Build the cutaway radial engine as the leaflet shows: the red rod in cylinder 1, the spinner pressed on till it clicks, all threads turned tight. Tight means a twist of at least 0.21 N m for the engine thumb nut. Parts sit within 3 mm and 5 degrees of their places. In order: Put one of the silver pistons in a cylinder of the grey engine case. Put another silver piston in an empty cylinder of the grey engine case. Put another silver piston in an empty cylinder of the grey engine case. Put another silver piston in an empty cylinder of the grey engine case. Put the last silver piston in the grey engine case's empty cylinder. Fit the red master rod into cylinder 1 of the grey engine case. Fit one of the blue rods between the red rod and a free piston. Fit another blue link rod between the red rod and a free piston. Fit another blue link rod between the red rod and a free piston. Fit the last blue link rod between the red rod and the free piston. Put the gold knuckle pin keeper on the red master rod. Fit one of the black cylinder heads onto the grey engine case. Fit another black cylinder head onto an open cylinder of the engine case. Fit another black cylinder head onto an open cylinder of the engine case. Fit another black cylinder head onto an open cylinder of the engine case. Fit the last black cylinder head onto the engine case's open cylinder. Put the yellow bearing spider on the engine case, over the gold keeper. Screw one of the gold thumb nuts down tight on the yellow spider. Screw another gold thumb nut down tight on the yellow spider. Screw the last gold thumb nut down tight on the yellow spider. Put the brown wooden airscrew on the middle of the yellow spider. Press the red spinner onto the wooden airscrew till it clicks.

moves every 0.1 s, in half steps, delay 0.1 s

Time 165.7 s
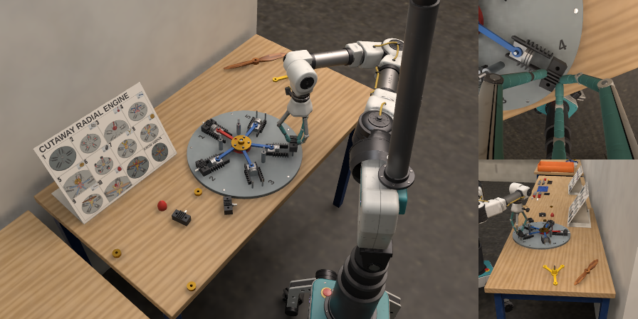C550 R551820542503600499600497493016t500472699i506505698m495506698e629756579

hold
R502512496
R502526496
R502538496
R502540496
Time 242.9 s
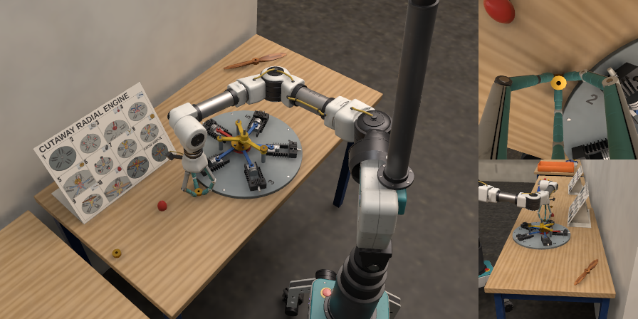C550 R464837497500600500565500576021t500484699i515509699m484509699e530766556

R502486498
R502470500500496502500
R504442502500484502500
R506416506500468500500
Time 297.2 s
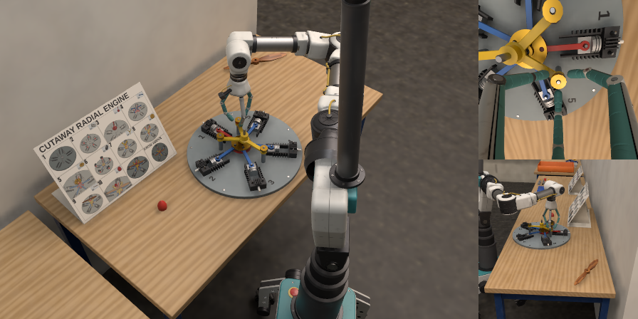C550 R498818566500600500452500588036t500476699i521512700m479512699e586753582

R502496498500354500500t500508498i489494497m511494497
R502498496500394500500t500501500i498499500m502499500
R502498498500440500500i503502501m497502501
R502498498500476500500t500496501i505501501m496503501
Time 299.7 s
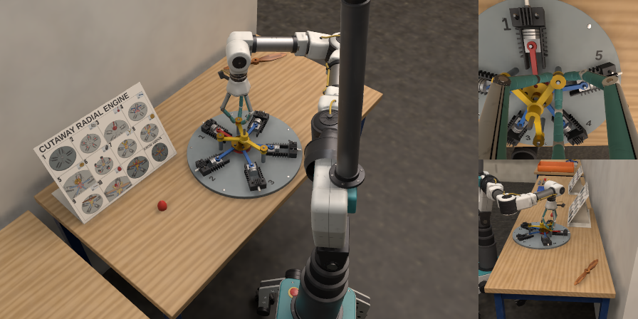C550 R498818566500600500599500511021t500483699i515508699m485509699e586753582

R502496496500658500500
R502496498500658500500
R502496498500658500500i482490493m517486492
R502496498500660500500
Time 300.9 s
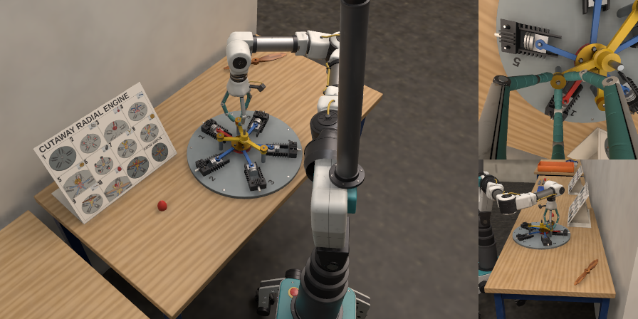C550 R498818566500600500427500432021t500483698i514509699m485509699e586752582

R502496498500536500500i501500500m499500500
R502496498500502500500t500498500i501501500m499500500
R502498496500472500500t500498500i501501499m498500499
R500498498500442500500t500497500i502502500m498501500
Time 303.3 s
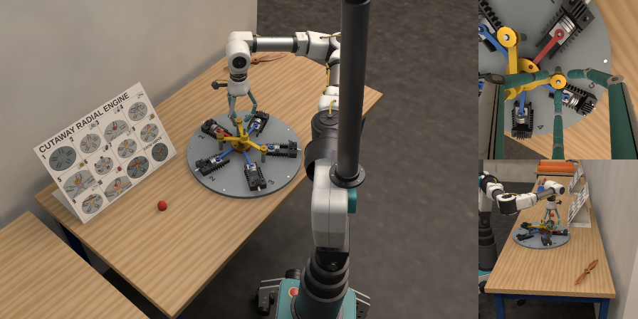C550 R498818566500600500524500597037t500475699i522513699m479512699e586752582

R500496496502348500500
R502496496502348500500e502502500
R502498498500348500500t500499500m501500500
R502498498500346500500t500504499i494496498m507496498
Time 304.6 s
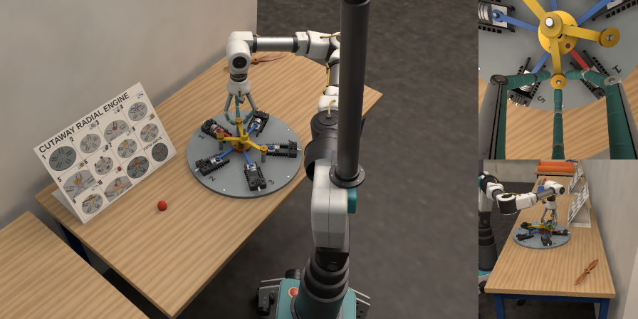C550 R498818566500600500408500538029t500479699i518510700m482510699e586752582

R500498496500520500500
R500498496500544500500t500508497i487493496m512493496
R500496498500582500500t500520492i471484488m528483488
R500496498500616500500t500532485i459476478m541476478e504506502
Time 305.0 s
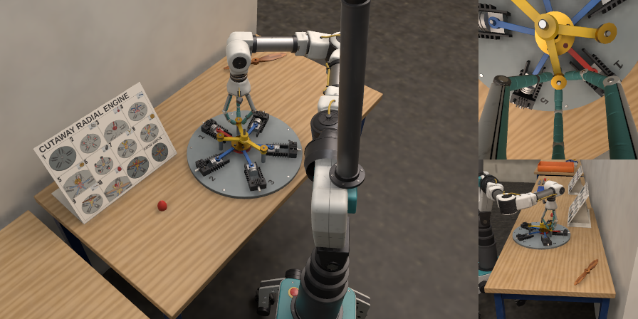C550 R499818566500600500417500556021t500484698i515509699m485509699e586752582

R500496498500640502500t500525490i467481484m533481484
R500496496500652502500t500523491i468482485m530484486
R500496498500656500500t500526490i464480482m534482483
R500496498500656500500t500529488i461477479m538479480
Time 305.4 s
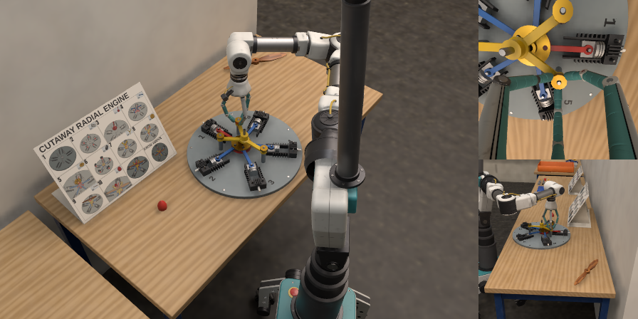C550 R499818566500600500471500596020t500485698i515508699m486508698e586752582

R500496498500656500500t500531487i459476477m540478478
R500496498500656500500t500530487
R502496500500658500500m539479479e500502500
R502496500500658500500i459477478
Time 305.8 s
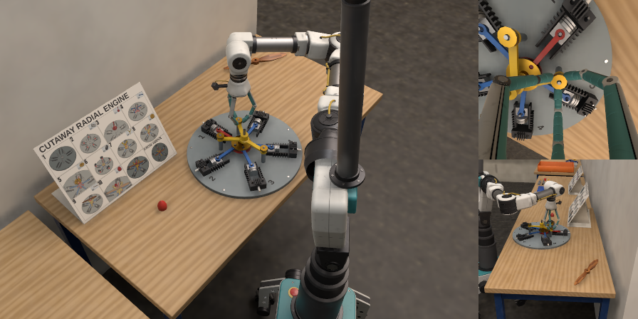C550 R498819566500600500553500585019t500485698i515508699m486508698e586752582

R502496500500658502500t500527489i463479481m535481482
R502496500500656502500t500530487i459477477m539479479
R504496500500656500500
R504496498500656500500
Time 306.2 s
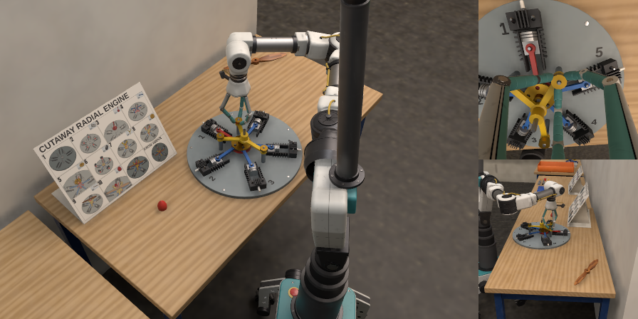C550 R498819566500600500600500504019t500485698i515508699m486508698e586752582

R504496498500656500500i459476477e502506502
R504496498500658500500m540479478
R504496498500658500500
R504496498500658500500
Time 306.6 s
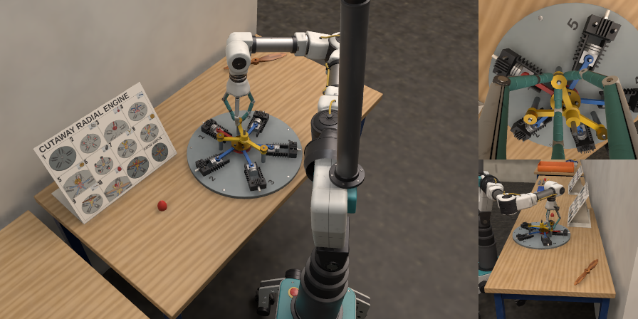C550 R498819566500600500568500427019t500484698i516508699m486508698e586752582

R504496498500656500500
R506496496500648500500
R506496496500608500500i456478476
R506494496500562500500t500531487i455482477m536474479
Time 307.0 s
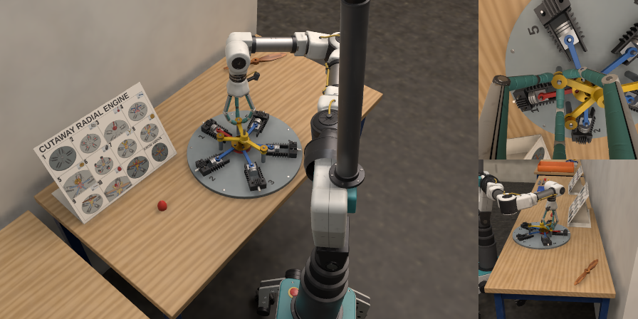C550 R498819566500600500502500400019t500485698i517503698m489512698e585752582

Ri455487478m534470478
Rt500529488i455490479m532467479
Rt500527489i455491480m530467480
R504494494500500500500i456493480m529466480
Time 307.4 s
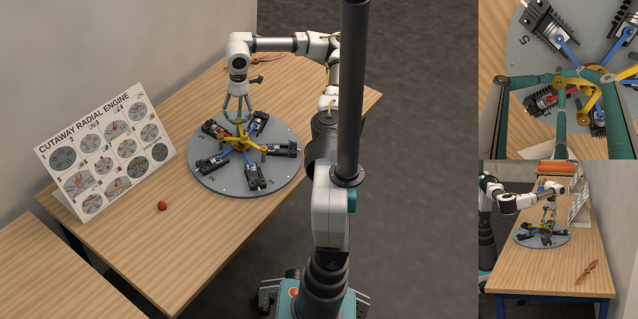C550 R498819566500600500484500401019t500485697i517501698m490514698e586752582

Ri456494480m528465480
Rt501527489i456495480m528465480
R502496494500520500500
R502496496500558500500t501527489i455496480m528464479
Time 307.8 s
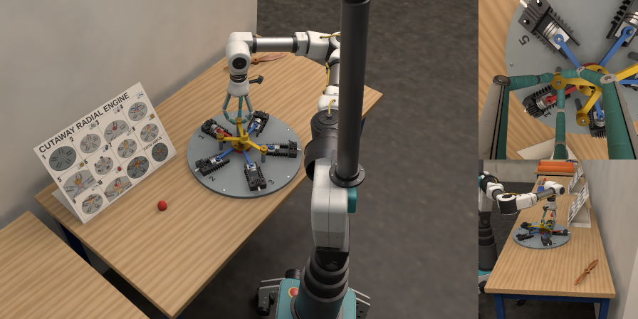C550 R498819566500600500484500401019t500485697i516502698m489512698e586752582

R502494496500572500500t501528489i454496480m529463479
R502494496500558500500t501528488i453497479m529462478
Rt501528489m529460478
Rt501528489i453499479m528459478
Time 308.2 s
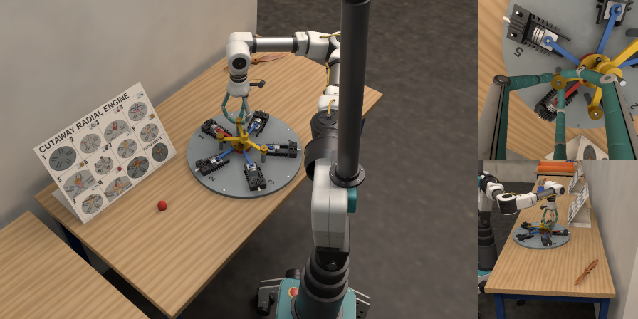C550 R498819566500600500453500412019t500485697i516501698m489513698e586752582

hold
Rt501527489i453501480m526458478
R500496496500504500500t501526490i454502481
R500496496500514500500t501526490i454503481m525457478
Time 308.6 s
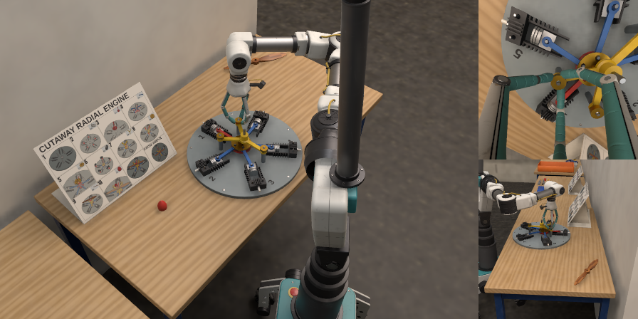C550 R499819566500600500452500412019t500485697i515502698m488512698e586752582

R500496496500524500500t501527489i453504480
R500496496500522500500t501527489m525456477
Rt501527490i453505481
R502494496500508502500t501527489
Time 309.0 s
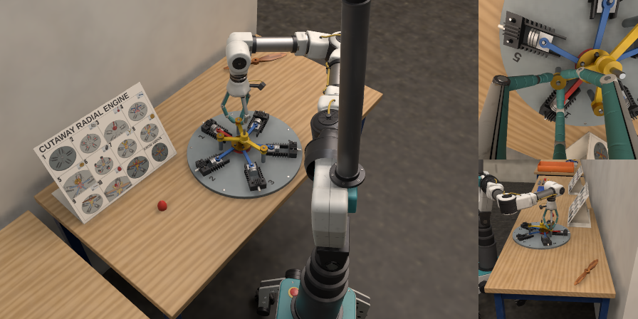C550 R499819566500600500444500417019t500484698i515502698m488512698e586752582

Rt501527489i453505480
Rt501527490i453505481
Rt502527490m525456478
Rt501514496i475502493m515477491
Rt500500499i500500501m501500500
R500496498t500499500i501500500m499500500
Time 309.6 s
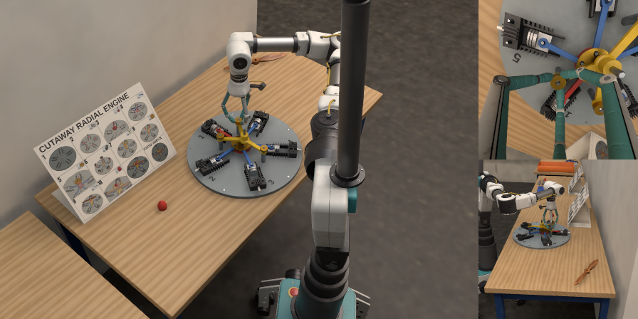C550 R499819566499600500443500418020t500484698i516501698m488512699e586751582

Rt500499500i501501500m498500500
Rt500499500i501503499m498500500
Rt500498500m497501500
Rt500492500i506509500m493502500
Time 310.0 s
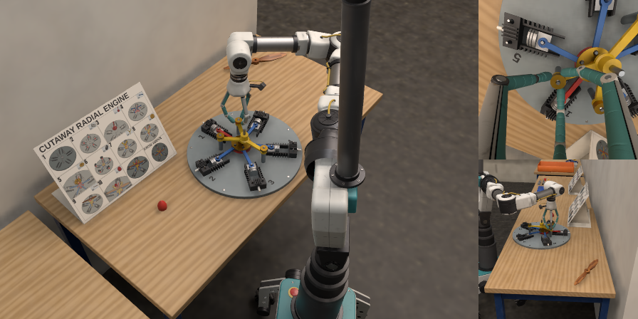C550 R498818566499600500442500418025t500481698i519502698m486514699e586751582

Rt500492501i507512501m492501501
Rt500495501i505509501m494500500
Ri501504501m496499500
Rm498499500
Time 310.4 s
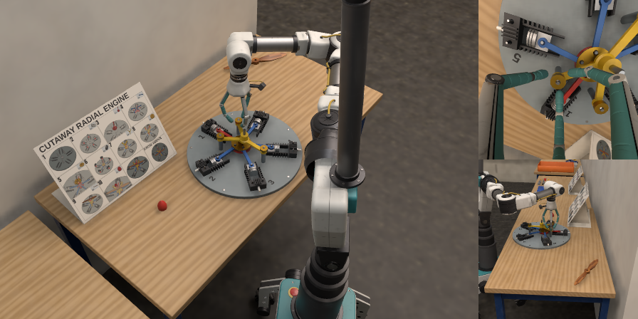C550 R498818566499600500442500418041t500473699i525513699m478515699e586751582

Ri499500500
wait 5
R502498498
hold
hold
R502482498
R502468498
R502454498
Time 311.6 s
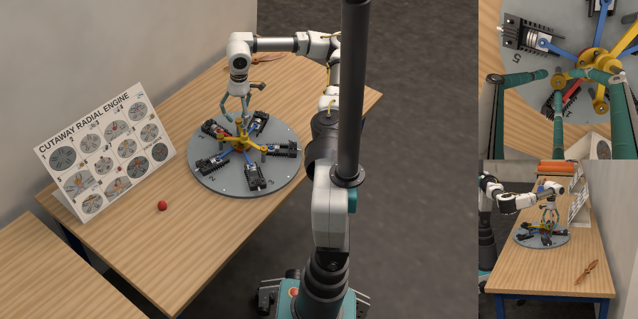C550 R498818566500600500442500418041t500473699i524513699m477514699e586751582

R502454498
R502464498
hold
hold
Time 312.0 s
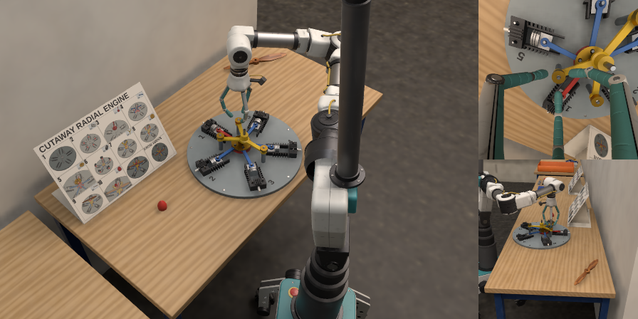C550 R499811566499600500442500418041t500473699i524513699m477514699e586751582

R500496496
hold
hold
hold
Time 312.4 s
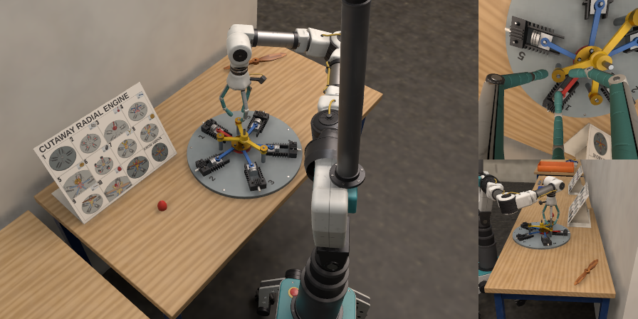C550 R498811566499600500442500418041t500473699i524513699m477514699e585751582

B500499500
B498492500
B494480500
B489466500
B486454501
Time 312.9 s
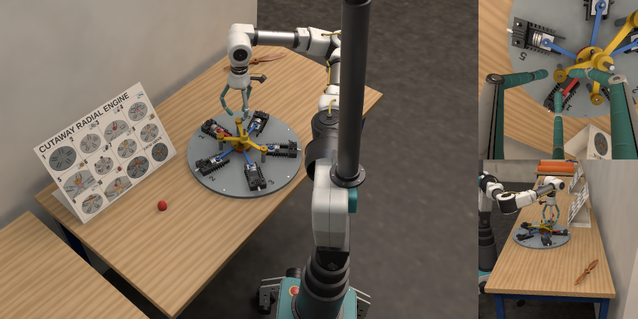C550 R500810569500600501442501418041t500473699i524514699m477514699e589751589

B484446501
B484443500
B484446500
B486454500
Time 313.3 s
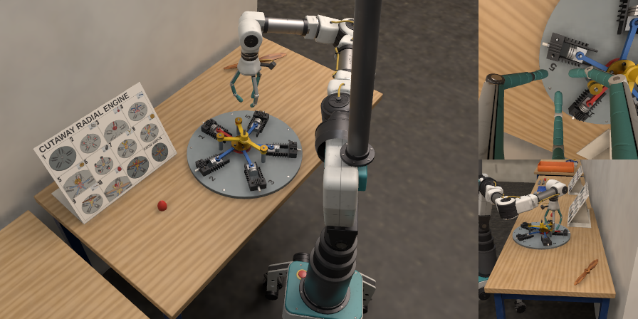C550 R511811592500600500442500418041t500473699i524514699m477514699e599751610

B489466500
B493479500
hold
hold
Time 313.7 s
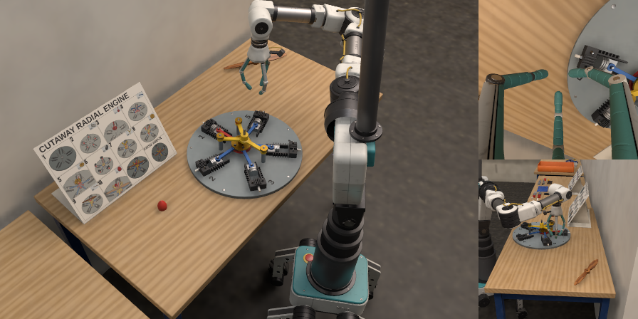C550 R517812605499600500442499418041t500473699i524514699m477514699e603751620

hold
R502496496
hold
hold
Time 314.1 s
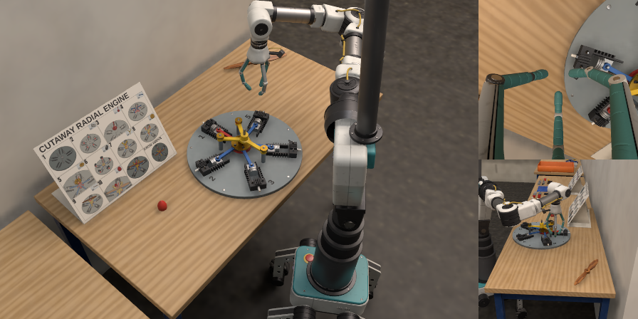C550 R516811602499600501442500418041t500473699i524514699m477514699e603751619

hold
hold
hold
hold
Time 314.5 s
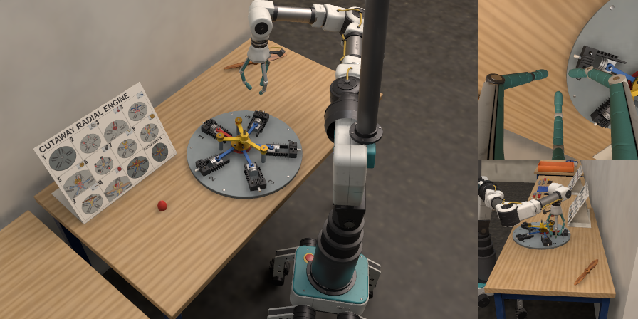C550 R516811604500600500442500418041t500473699i524514699m477514699e603751620

R502486502t500497500i502502500m497501500
R502474514500498500500
R501470548500492500500i502501500
R502472584500484500500
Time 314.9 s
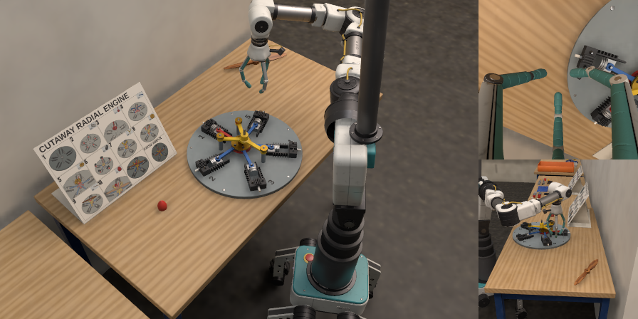C550 R517809606500600500443500418047t500470699i526515699m474515699e603751620

R501480620500470500500
R502486640502456500500
R502492652502448500500
R502494654502442500500
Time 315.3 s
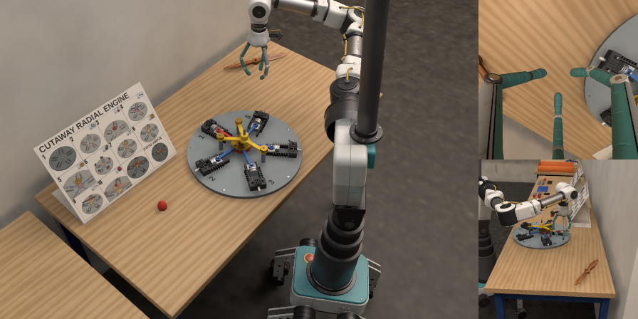C550 R516806623500600499457499410047t500470699i526515699m474515699e604751619

R502498656502442500500
R502502656502440500500
R502514654502442500500
R502526650504442500500
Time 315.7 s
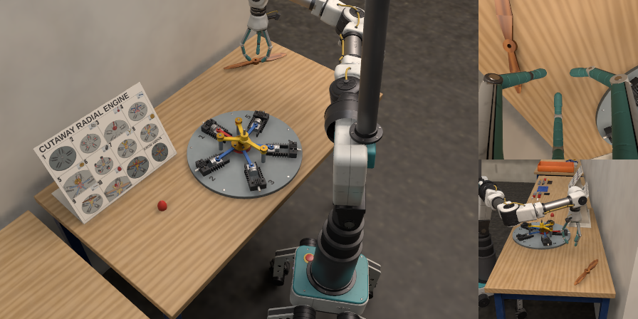C550 R516807652500600499492499400047t500470699i526515699m474515699e598751620

R502546638504444500500
R501564624504444500500
R501582598504450502500
R502596574504458502500
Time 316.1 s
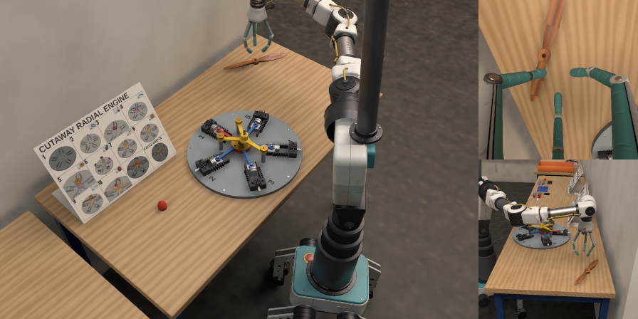C550 R516816673500600499522499402047t500470699i526515699m474515699e589754621

R503592546504470500500
R503578524502482500500
R500548508
R500524500
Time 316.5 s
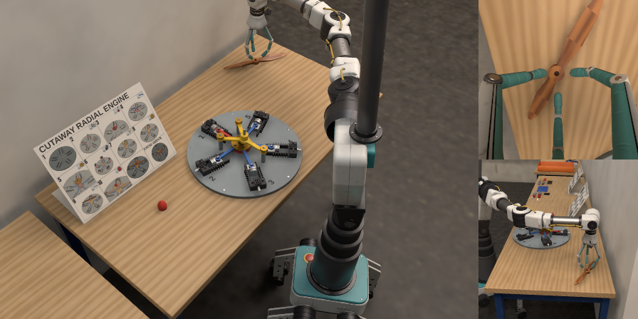C550 R517830679500600499535499406047t500470699i526515699m474515699e586757621

hold
hold
hold
R502514496
R502532496
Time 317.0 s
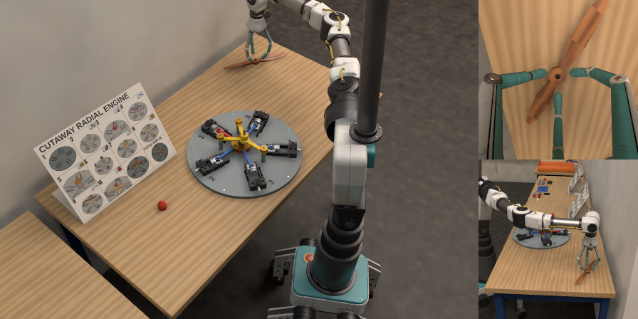C550 R516831680500600500535500406047t500470699i526515699m474515699e586757621

R504536494
R502528496
R502512496
hold
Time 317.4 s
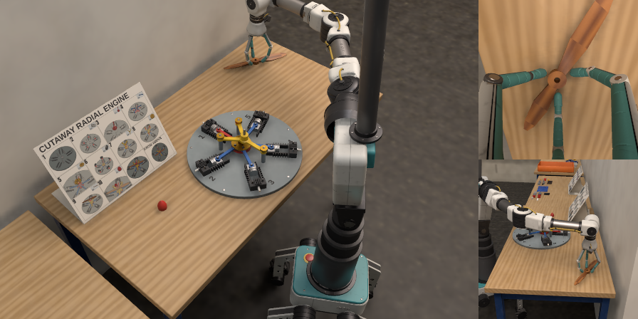C550 R517837679500600500535500406047t500470699i526515699m474515699e586758621

hold
Rt500502500i498499500m502499500
Rt500504500i496498500m504498500
Rt500504500i496498500m504498500
